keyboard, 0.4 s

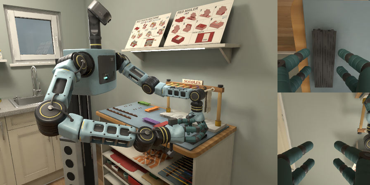R 214 276 658, 92 0 40, -40 0 92, 36, tips 18 -26 131, 19 26 131, -19 26 131, -19 -26 131. L 308 437 960, 0 100 0, -66 0 75, 48, tips 18 33 131, 19 -32 131, -19 -32 131, -19 33 131. Base. Camera 1368, 0 20 98, 100 2 0

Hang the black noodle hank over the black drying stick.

L> a1 f20 x5 thumb 0 -5 0 index 0 5 0 middle 0 5 0 ring 0 -5 0
